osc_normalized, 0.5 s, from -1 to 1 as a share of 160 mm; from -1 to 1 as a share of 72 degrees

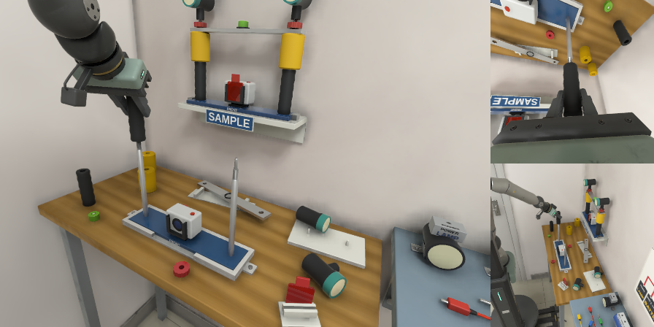R 230 -462 280, 26 -63 -73, 92 38 0, 30. Base. Camera -216 -95 394, 41 -83 -38, -88 -46 7

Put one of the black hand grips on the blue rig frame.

[-0.001, -0.002, -0.382, 0.000, 0.000, 0.000, 0.99, 0.000, 0.000, 0.000]
